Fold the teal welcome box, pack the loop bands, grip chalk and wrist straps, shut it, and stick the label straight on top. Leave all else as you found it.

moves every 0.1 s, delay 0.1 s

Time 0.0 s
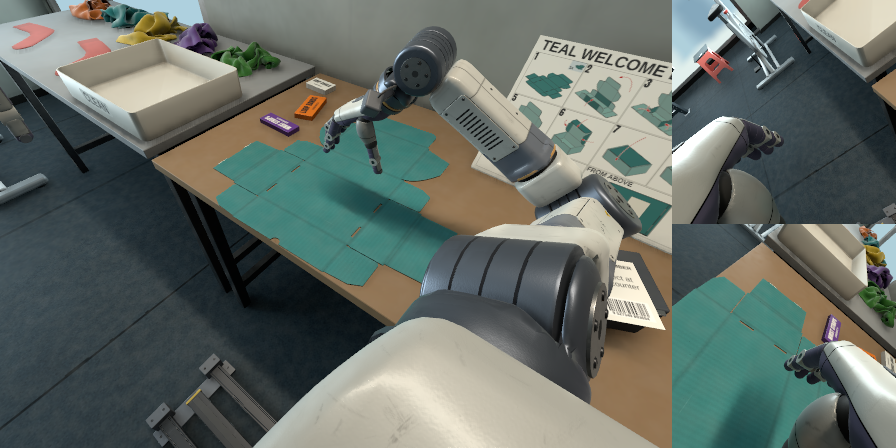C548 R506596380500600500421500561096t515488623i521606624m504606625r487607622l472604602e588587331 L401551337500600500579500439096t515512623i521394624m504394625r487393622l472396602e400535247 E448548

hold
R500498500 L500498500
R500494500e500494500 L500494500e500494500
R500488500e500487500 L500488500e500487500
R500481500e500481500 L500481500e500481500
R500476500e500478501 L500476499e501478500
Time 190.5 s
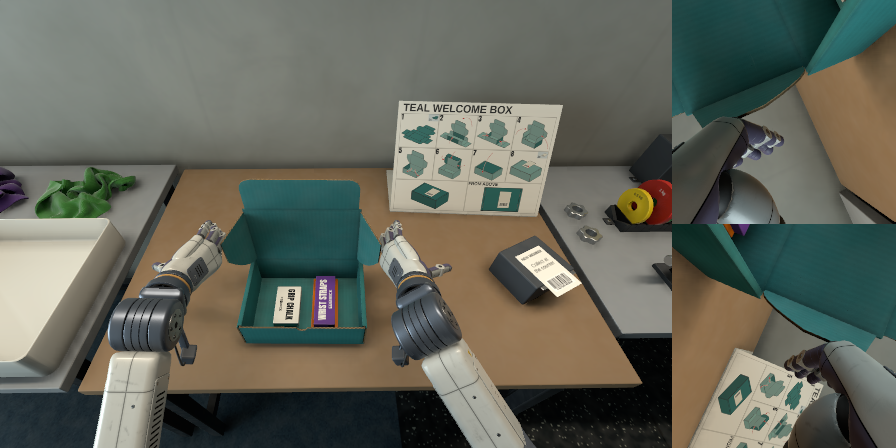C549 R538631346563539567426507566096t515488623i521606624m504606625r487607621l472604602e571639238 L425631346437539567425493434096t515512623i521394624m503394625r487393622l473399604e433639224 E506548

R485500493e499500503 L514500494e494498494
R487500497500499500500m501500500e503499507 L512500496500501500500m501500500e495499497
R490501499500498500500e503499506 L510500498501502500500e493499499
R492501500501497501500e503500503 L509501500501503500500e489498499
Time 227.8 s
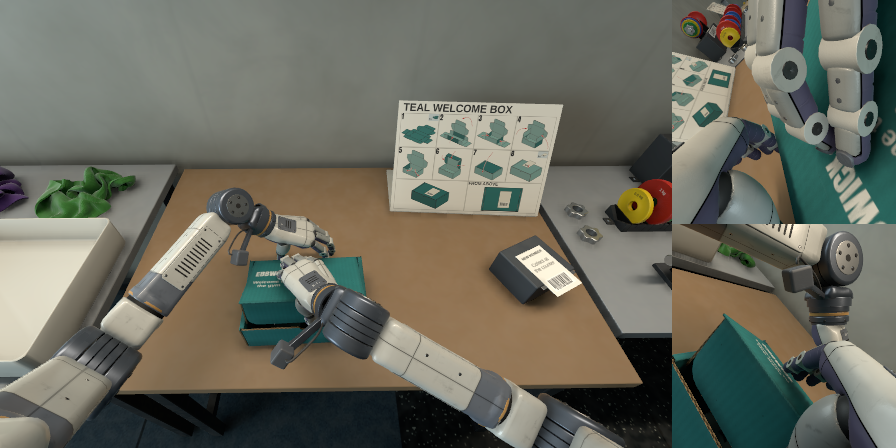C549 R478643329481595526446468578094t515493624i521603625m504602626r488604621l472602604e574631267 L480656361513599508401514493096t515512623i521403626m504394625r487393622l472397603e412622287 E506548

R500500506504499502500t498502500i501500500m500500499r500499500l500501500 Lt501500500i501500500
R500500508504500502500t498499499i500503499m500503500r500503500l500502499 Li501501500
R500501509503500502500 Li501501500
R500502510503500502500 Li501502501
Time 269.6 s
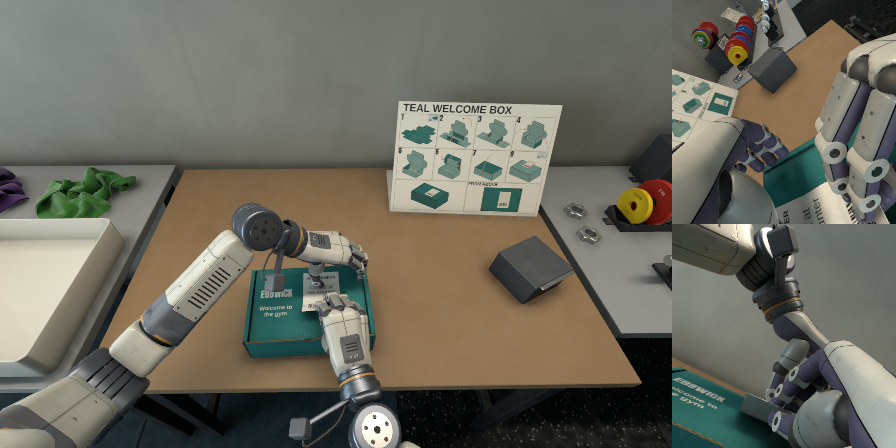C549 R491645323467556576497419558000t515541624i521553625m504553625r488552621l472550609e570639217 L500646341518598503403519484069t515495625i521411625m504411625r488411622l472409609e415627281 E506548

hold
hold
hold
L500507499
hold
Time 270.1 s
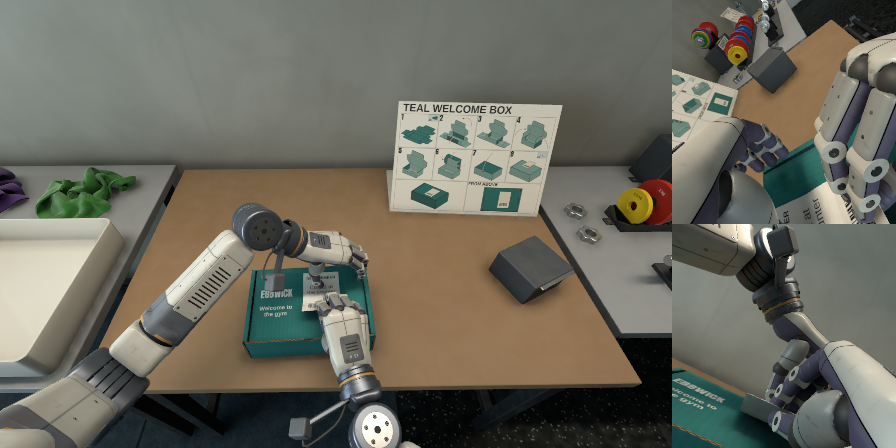C549 R491645323467556576497419558000t515541624i521553625m504553625r488552621l472550609e570639217 L500646341518598502403518484069t515495625i521411625m504411625r488411622l472409609e415627281 E506548

L500508499
L499508500
hold
Lt501502499
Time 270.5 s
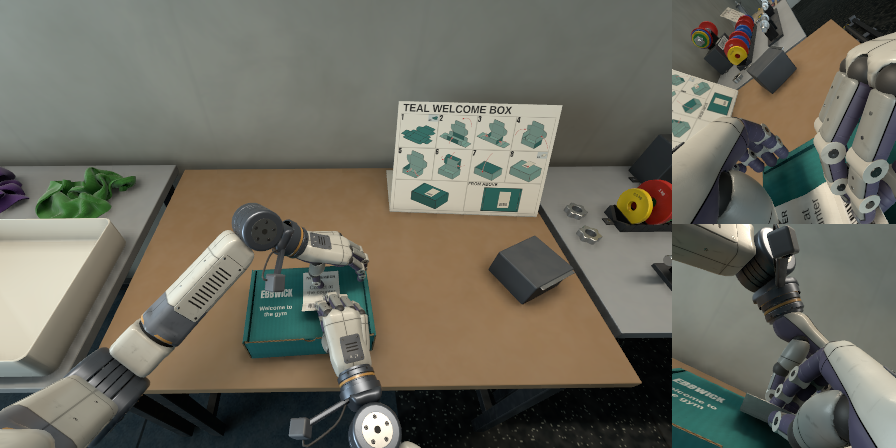C549 R491645323467556576497419558000t515541624i521553625m504553625r488552621l472550609e570639217 L500646341518598503403518484069t515495625i521411625m504411625r488411622l472409609e415627282 E506548

hold
R500500500 Lt501503500
hold
hold
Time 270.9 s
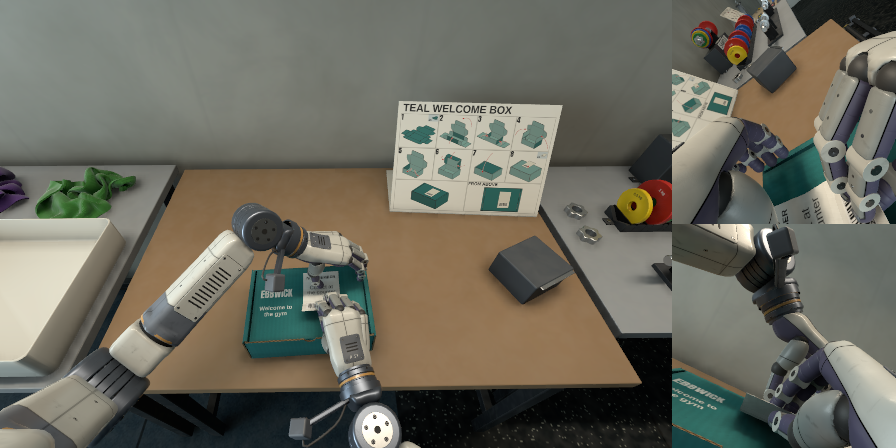C549 R491645323467556576497419558000t515541624i521553625m504553625r488552621l472550609e570639217 L500646341518598503403518484069t515495624i521411625m504411625r488411622l472409609e415627282 E506548

R500500503t500506498i500495498m500498499r500499500
R500500505t500502499i500498499m500499499r500499500
R500500506t500499500i500501500m500501500r500501500l500501500
R500501505r500502500 L500508500
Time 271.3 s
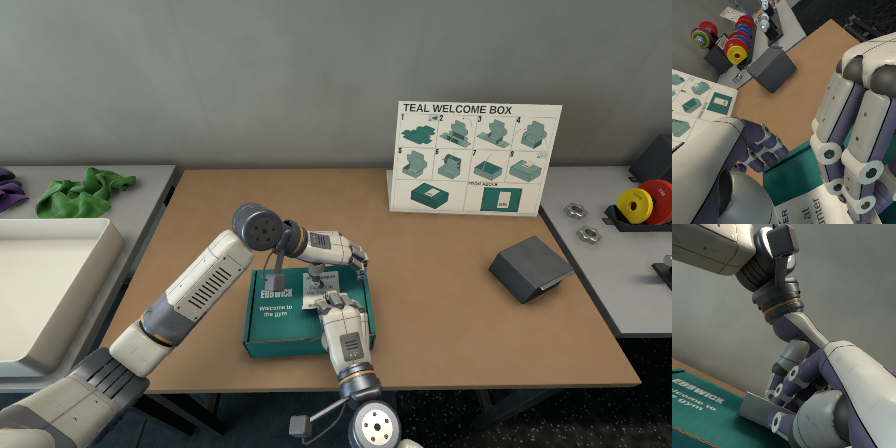C549 R491645324467556576497419558000t515540624i521553625m504553625r488551621l472550609e570639218 L500646341518598503403518484069t515495624i521411625m504411625r488411622l472409609e415627282 E506548

R500501504t500498500i500503500m500503500r500504500l500503500
R500500503t500495500i500505500m500506500r500507500l500505500 Lt500503500
R500500503t500490500i500509500m500509500r500509500l500513500
Rt500489500i500507500r500508500l500511500
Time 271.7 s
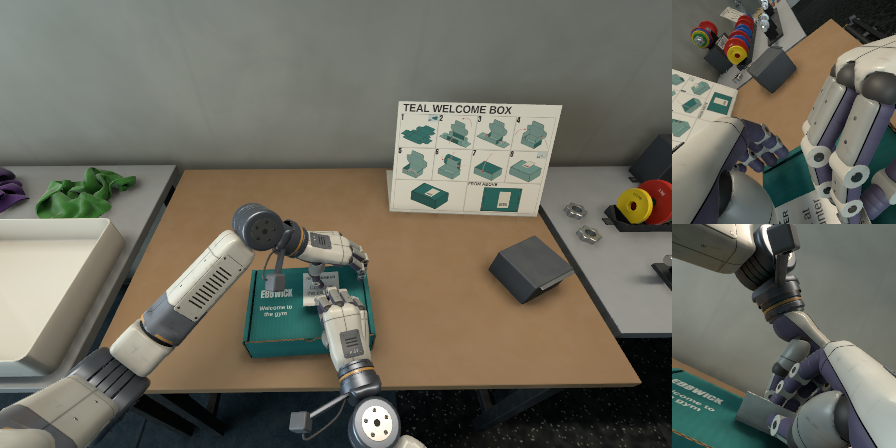C549 R491645325467556576497419558005t515537624i521558625m504557625r488557621l472554609e569639219 L500646341518598503403518484069t515496624i521411625m504411625r488411622l472409609e415627282 E506548

Rt500490500i500504500 Lt500503500
Rt500492501l500503500
Rl500502500 L499509500
Rt499496501
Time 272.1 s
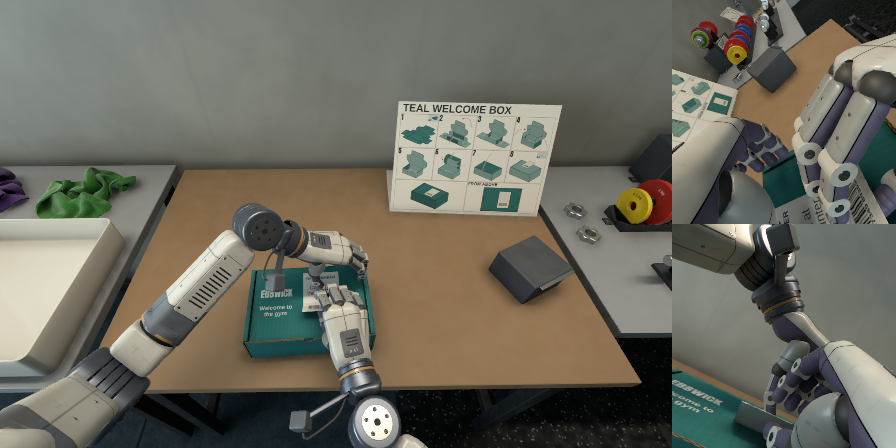C549 R491644325467556576497419558019t515529624i521563625m504563625r488563621l472564609e569639219 L500646341518598503403518484070t515496624i521411625m504411625r488411622l472409609e415627282 E506548

Rt499497501
Rt499499501
hold
R499501501t499500501
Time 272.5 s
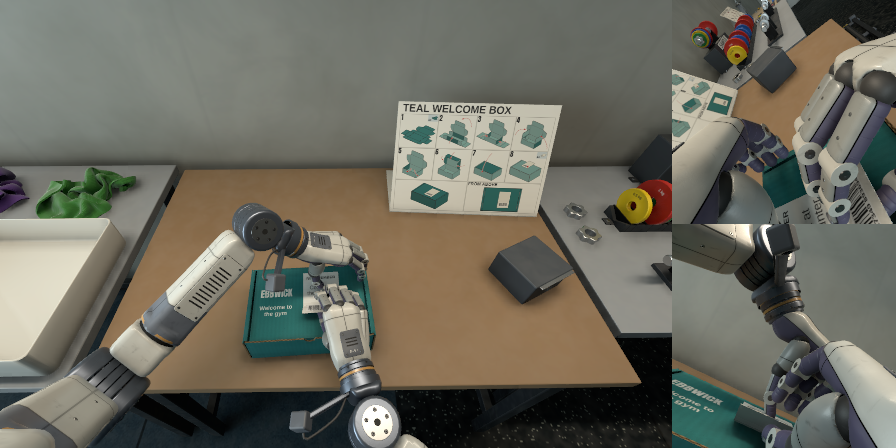C549 R491644325467556576497419558021t515528624i521563625m504563625r488563621l472565609e569639219 L500646341518598503403518484069t515496624i521411625m504411625r488411622l472409609e415627282 E506548

R500501499
R500501497t499501500
R500501496
R500500495t500503499
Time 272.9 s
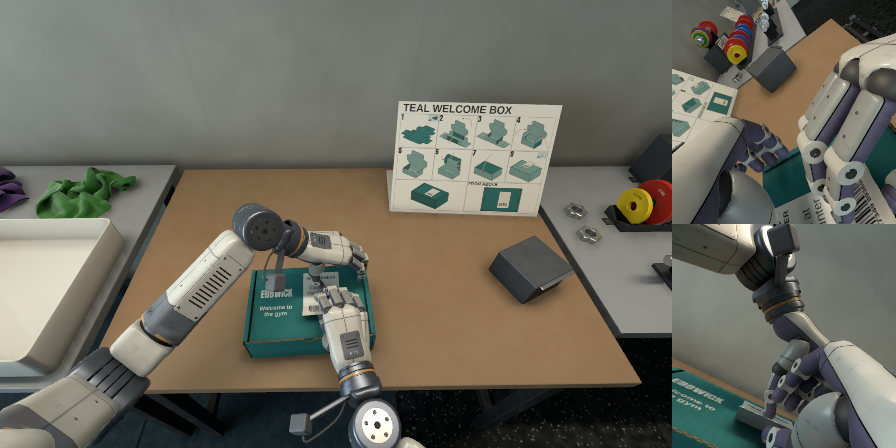C549 R491645324467556576497419558021t515527625i521563625m504563625r488563621l472565609e570639218 L500646341518598503403518484069t515496624i521411625m504411625r488411622l472409609e415627282 E506548

R500500493t500503499
R500499494t501504499 L499508499
hold
hold
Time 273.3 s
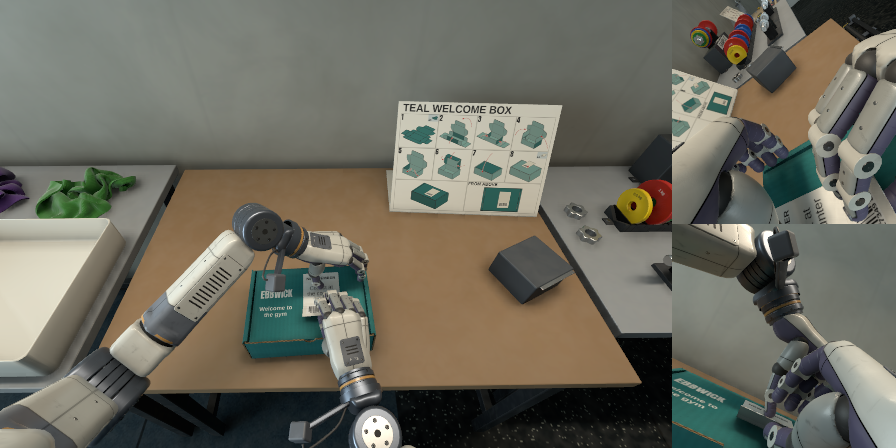C549 R491644322467556576497419558018t515530624i521563625m504563625r488563621l472565609e570639217 L500646341518598503403518484069t515496624i521411625m504411625r488411622l472409609e415627282 E506548

hold
hold
L499509500t499504500
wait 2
R500501502 Lt498503500
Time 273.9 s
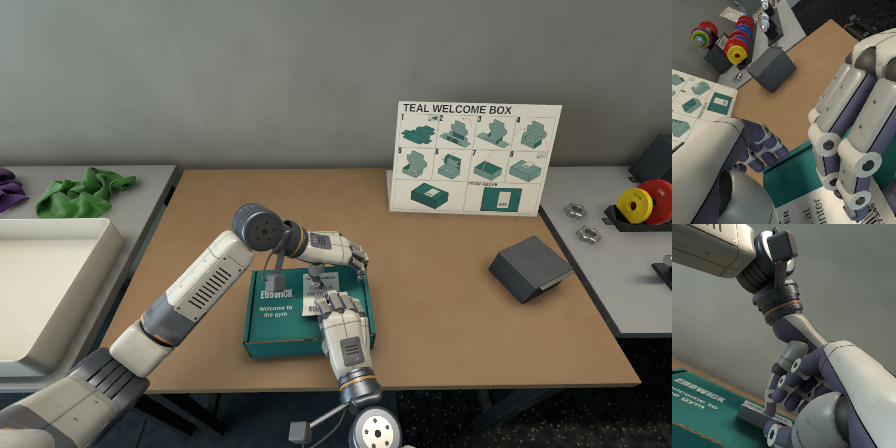C549 R491645322467556576497419558017t515531624i521563625m504563625r488563621l472565609e570639217 L500646341518598503403518484069t516496624i521411625m504411625r488411622l472409609e415627282 E506548

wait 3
R500501495t500499500
R500501489i500501500m500501500r500501500l500501500
R501500483 Lt498504500
R501499481t500497500i500502500m500503500r500503500l500503500 L499508500
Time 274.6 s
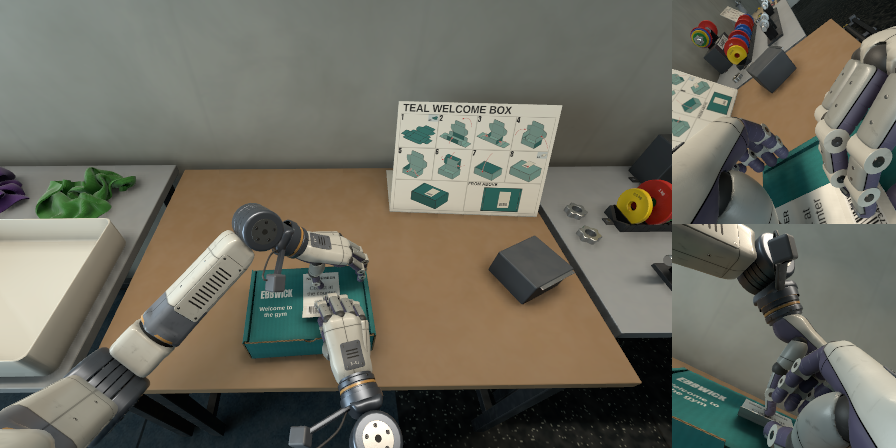C549 R491645321467556576497419558018t515531624i521563625m504563625r488564621l472566609e571638215 L500646341518598502403518484069t515495624i521411625m504411625r488411622l472409609e415627282 E506548

R501497476 L499505500
R501494474t500496500i500504500m500504500r500504500l500504500 L499501499500501498500
R503492477 L499497497t498504500
R506491481t500496500i500504500m500504500r500504500l500504500 L499493494
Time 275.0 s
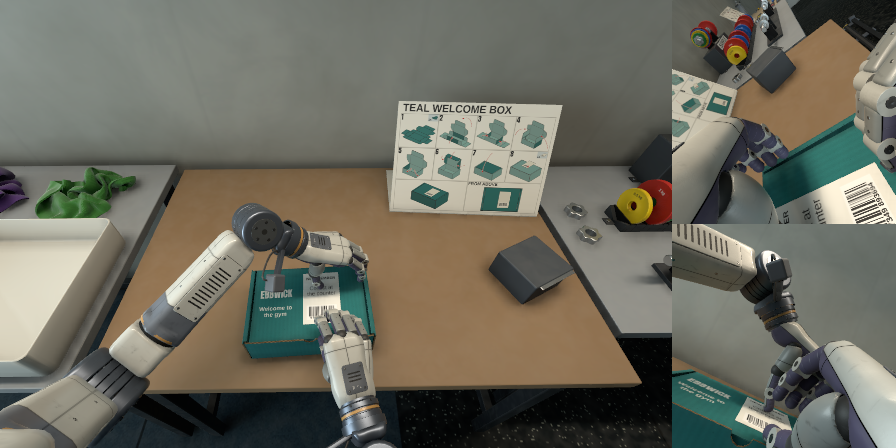C549 R492643310467556576497419558024t515527624i521566625m504567625r488567621l472569609e574636208 L500646340518598502403518485070t515496625i521411625m504411625r488411622l472409609e415627281 E506548

R512489485 L500491489501500498500t500499500
R518488487t500496500i500504500m500504500r500504500l500504500 L501492485t501497500
R526487490 L501495481
R532486491t500495500i500505500m500504500r500504500l500504500 L502497480t501498500
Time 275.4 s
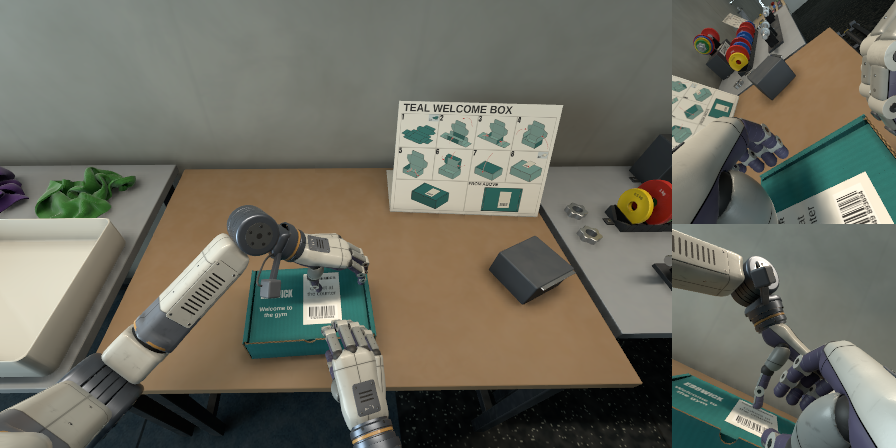C549 R497639303467556576497419559032t515523624i521570625m504571625r488571621l472573609e580632202 L500643336520598503403520485071t514498625i521411625m504411625r488411622l472409609e413627279 E506548

R539486493 L502499482t501499500
R544484495t500495500i500504500m500504500r500504500l500505500 L501500485
R550483497i500503500r500503500 L501501488
R549483498 L501502491
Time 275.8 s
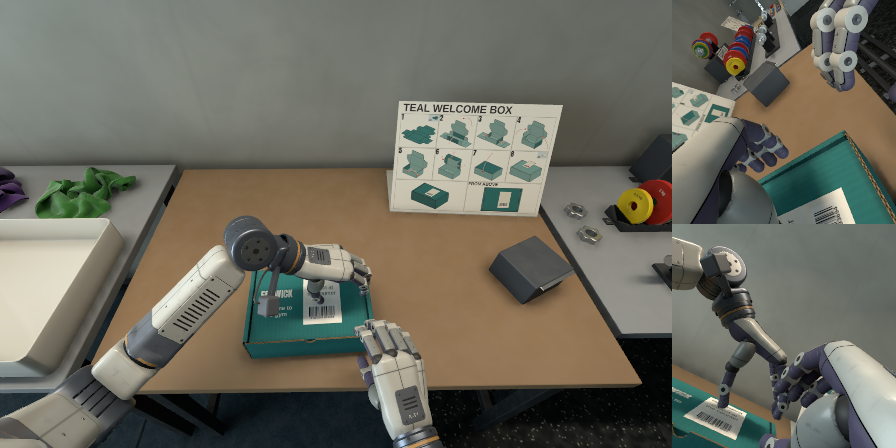C549 R511633300467556576497419559042t515518624i521575625m504575625r488576621l472578609e594625199 L500642329520598503403521485070t515496625i521411625m504411625r488410622l472409609e411628275 E506548

R532489499 L500502495
R514495500
hold
hold
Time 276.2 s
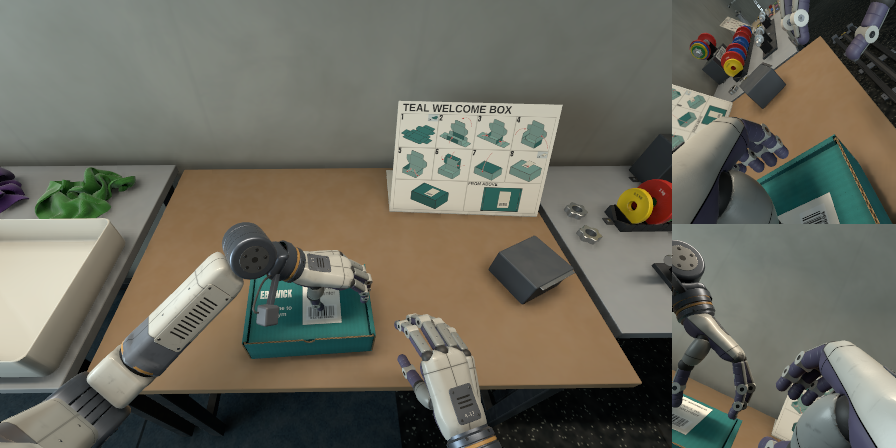C549 R525628300467556576497419559046t514517624i521577625m504577625r488577621l472580609e607615199 L500643326520598503403520485070t515496625i521411625m504411625r488410622l472409609e410629273 E506548

hold
L501500500
hold
R500500499 L502500500
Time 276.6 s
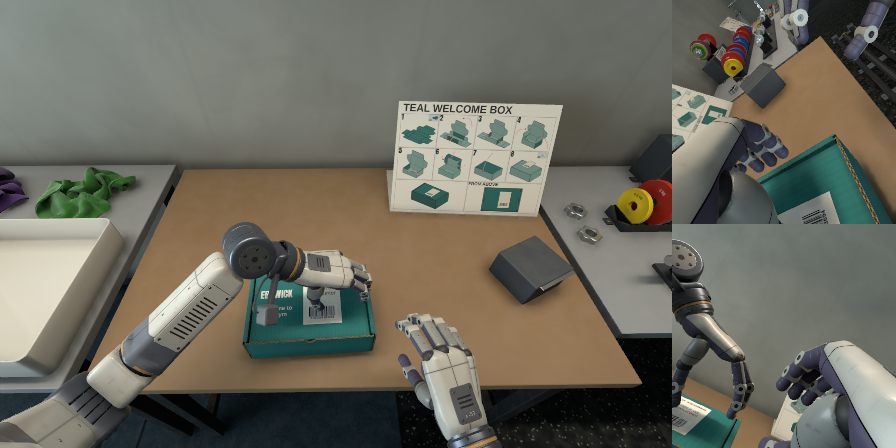C549 R525628300467556576497419558046t514517624i521577625m504577625r488577621l472580609e608615199 L501643326520598503403520485070t515496625i521411625m504411625r488411622l472409609e410629273 E506548

L502500500
hold
hold
hold
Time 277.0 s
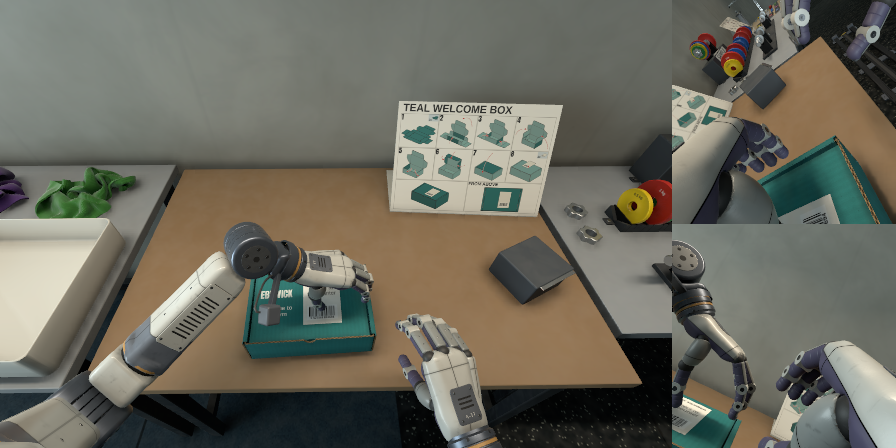C549 R525628300467556576497419558046t514517624i521577625m504577625r488577621l472580609e608614199 L501642326520598503403520485070t515496625i521411625m504411625r488410622l472409609e411629274 E506548

L499505499500500501500
L499509497
L499511497499499501500
L499508499
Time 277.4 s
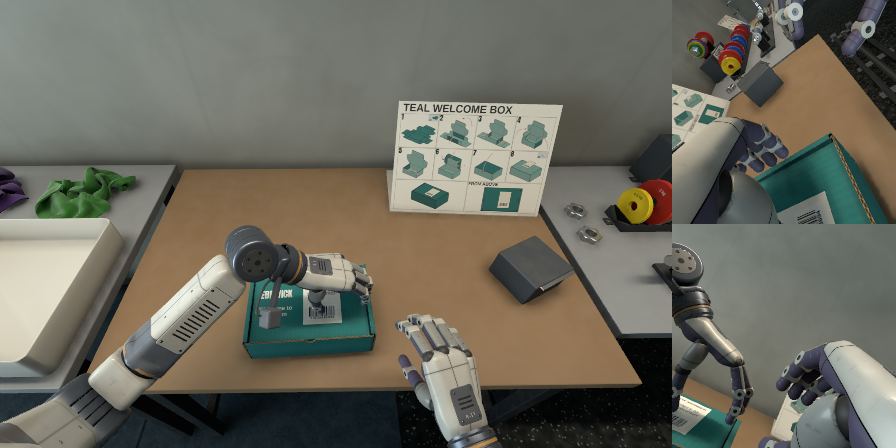C549 R525628299467556576497419558046t514517624i521577625m504577625r488577621l472580609e608614199 L501644326519598503403520485070t515496625i521411625m504411625r488410622l472409609e411629273 E506548

L499505500
L500503501
hold
L500501501
L500495502
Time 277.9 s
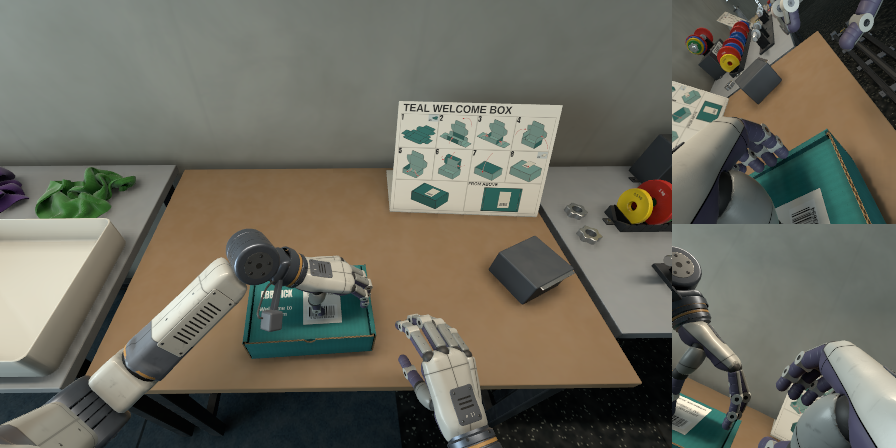C549 R525628300467556576497419558046t514517624i521577625m504577625r488577621l472580609e608614199 L501646326519598502403519484069t515496624i521411625m504411625r488410622l472409609e411629272 E506548

L499490506
L499491516
L498496526
L498499536e511495521
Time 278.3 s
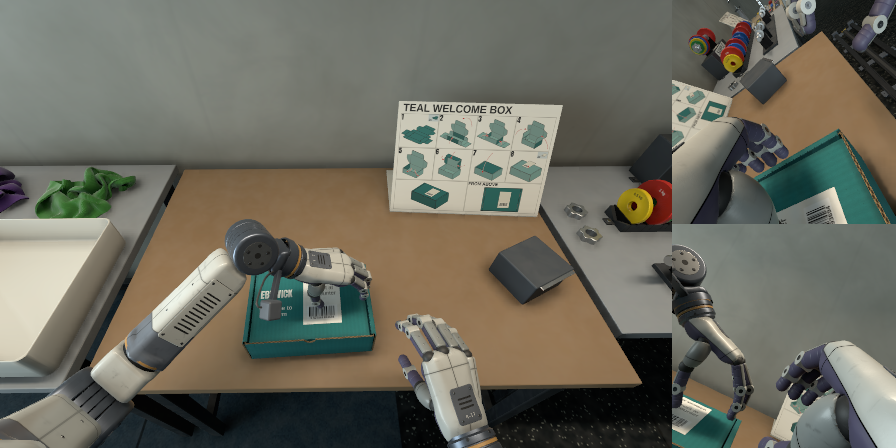C549 R525628300467556576497419558046t514517624i521577625m504577625r488577621l472580609e608614199 L500644330519598502403519484069t515496625i521411625m504411625r488410622l472409609e411628275 E506548

L497499540e513494522
L498501531
L498503519
L500506509
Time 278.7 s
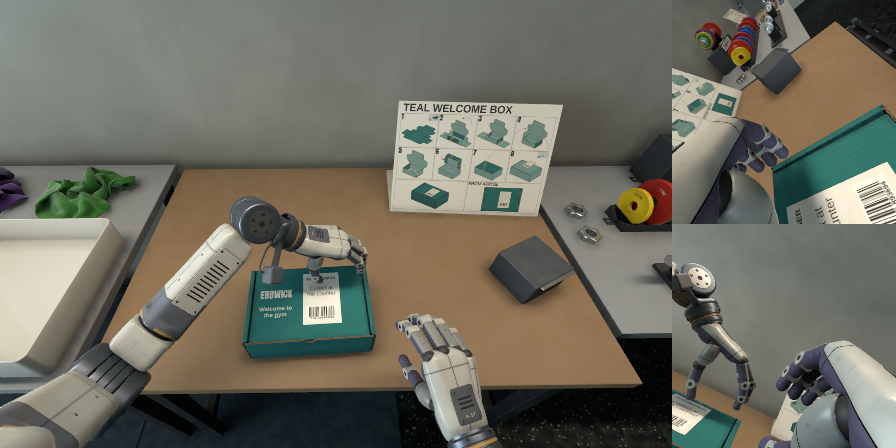C549 R525628299467556576497419559046t514517624i521577625m504577625r488577621l472580609e608614198 L499644343519598502403519484069t515496625i521411625m504411625r488410622l472409609e415626282 E506548

L500507504
L500507501
hold
L500503500
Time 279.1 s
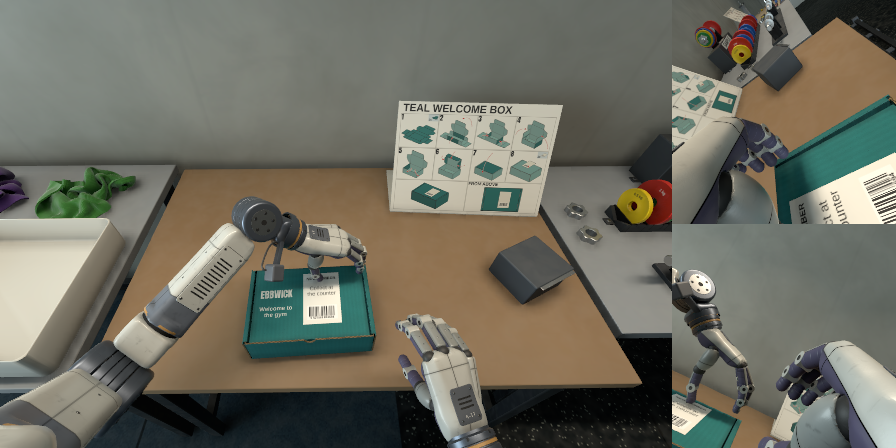C549 R525628300467556576497419558046t514517624i521577625m504577625r488577621l472580609e608615199 L499646345519598502403519484069t515496624i521411625m504411625r488410622l472409609e416626284 E506548

hold
hold
L499494500
L499486499
L499479499
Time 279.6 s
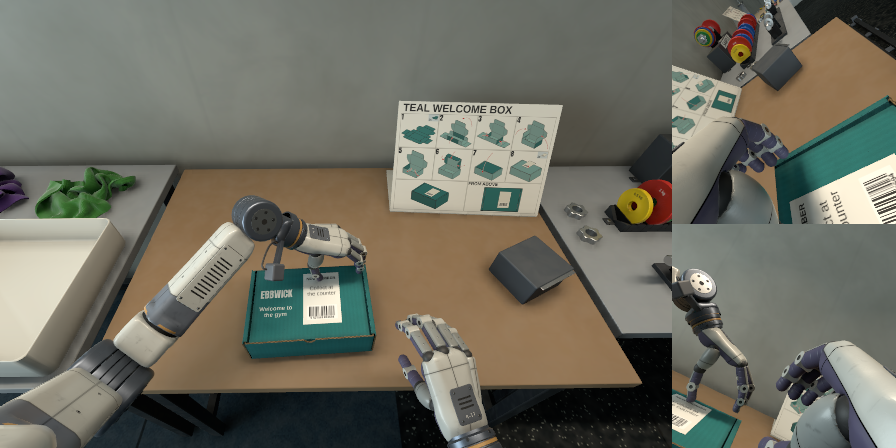C549 R525628300467556576497419558046t514517624i521577625m504577625r488577621l472580609e608614199 L499644345519598502403519484069t515496624i521411625m504411625r488410622l472409609e416626284 E506548

L499478497t500501500i500499500m500499500r500499500l500499500
L494479496
L487481493i500499500m500499500r500499500
L478482491
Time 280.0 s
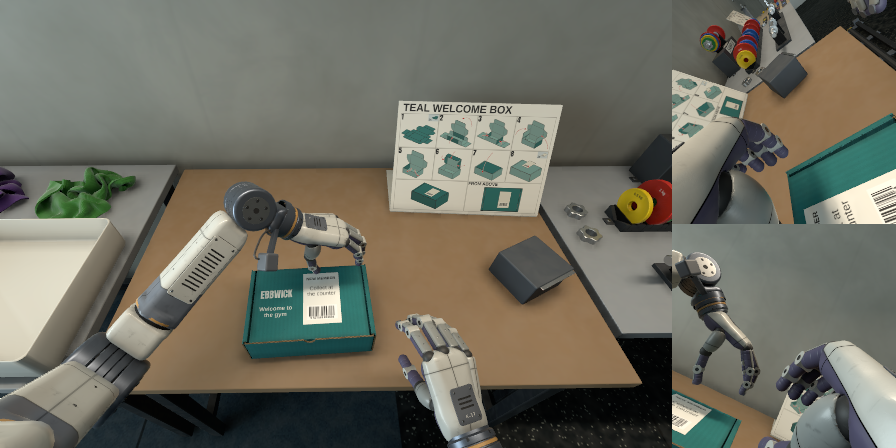C549 R525628300467556576497419558046t514517624i521577625m504577625r488577621l472580609e608614199 L498636344519598503403519484071t515496625i521410625m504410625r488410622l473409609e414624286 E506548

L470482489500500499500t500501500i500499500m500499500r500499500l500498499
L461483486
L454483484500500498500t500501500i500499500m500499500r500499500
L447484482500500498500e460490471
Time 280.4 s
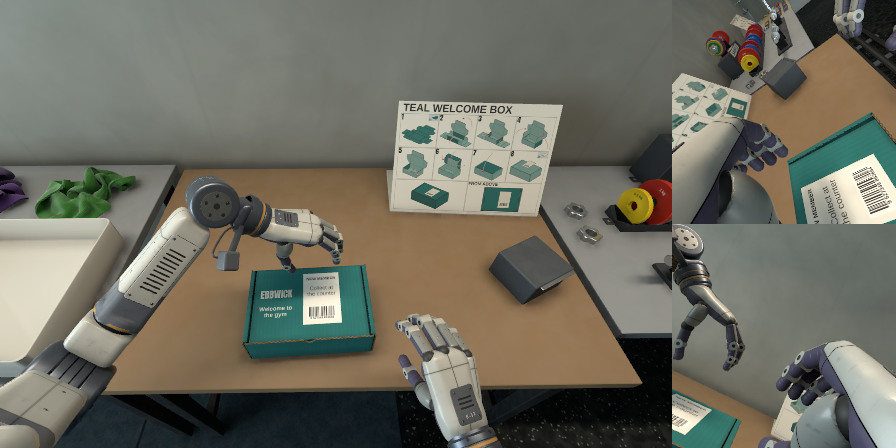C549 R525628300467556576497419558046t514517624i521577625m504577625r488577621l472580609e608614199 L485628339520598503403520484072t515497625i521410625m504410625r488409622l473410609e405621282 E506548

L441484480500500498500t500501500i500499500m500499500r500499500l499496499e458487465
L434485477500501498500e455482459
L435487477e458479457
L456492484500500499500e473485470
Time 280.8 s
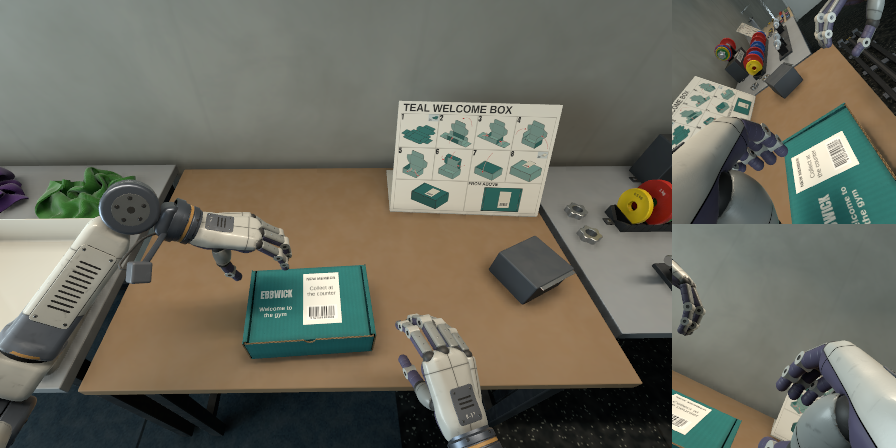C549 R525628299467556576497419558046t514517624i521577625m504577625r488577621l472580609e608614199 L464623331523597504404523484074t515498625i521409625m504409625r488408622l473407608e388616268 E506548

L482497494
hold
L501500502
hold
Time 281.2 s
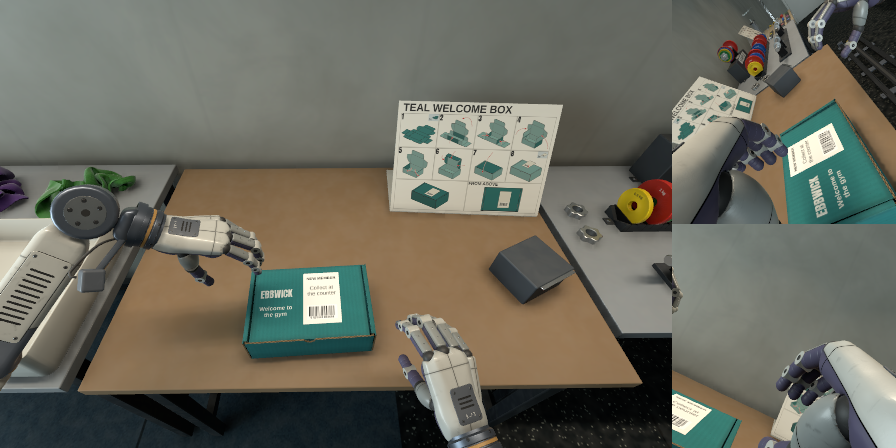C549 R525628299467556576497419558046t514516624i521577625m504577625r488577621l472580609e608614199 L453620327524597504404524484074t515498625i521409625m504409625r487408622l472406608e381612260 E506548

hold
hold
hold
hold
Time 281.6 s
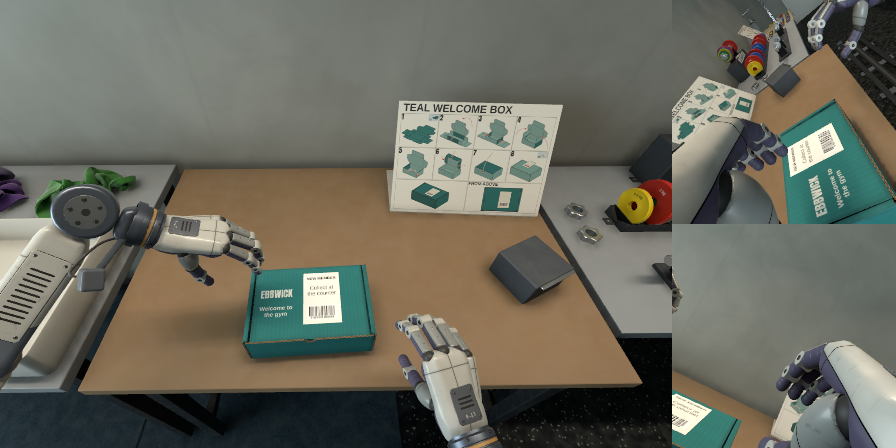C549 R525628300467556576497419558046t514517624i521577625m504577625r488577621l472580609e608614199 L453620328524597504404524484074t515498625i521409625m504409625r487408622l472406608e381612261 E506548

hold
hold
hold
hold
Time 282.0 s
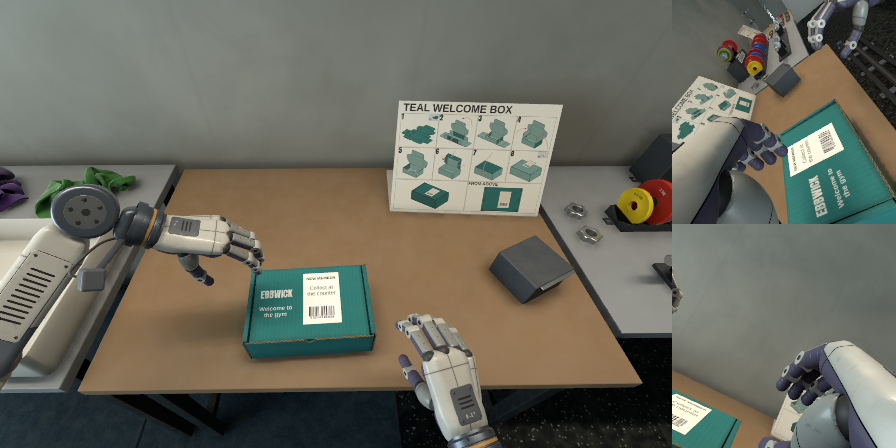C549 R525628300467556576497419558046t514516624i521577625m504577625r488577621l472580609e608614199 L453620328524597504404524484074t515498625i521409625m504409625r487408622l472406608e381612261 E506548

hold
hold
hold
hold
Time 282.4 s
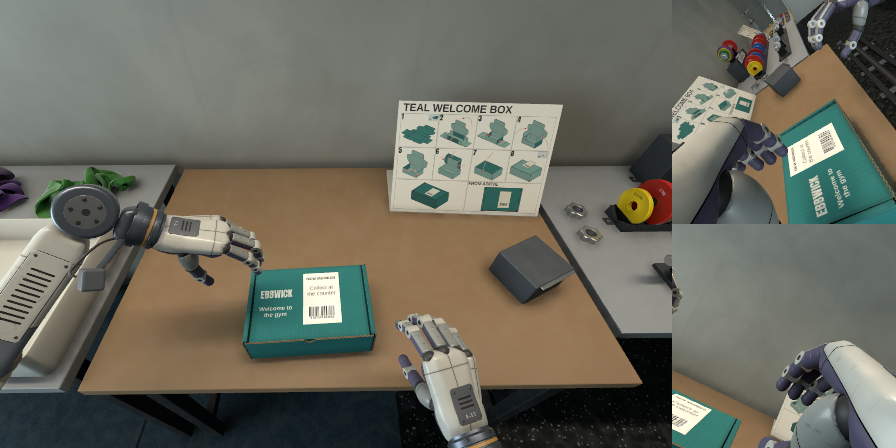C549 R525628300467556576497419558046t514517624i521577625m504577625r488577621l472580609e608614199 L453620328524597504404524484074t515498625i521409625m504409625r488408622l472406608e381612261 E506548

done
